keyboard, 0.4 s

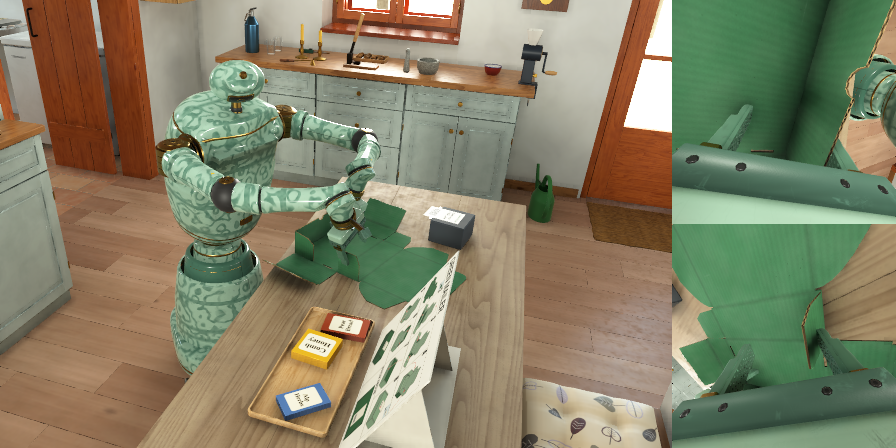R 83 819 1383, 26 90 34, -54 43 -72, 80. L 41 867 1600, -28 96 6, -77 -26 58, 78. Base. Camera 893, 2 47 88, 100 -4 0

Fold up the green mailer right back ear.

R> d23 f28 w30 x1 L> z3
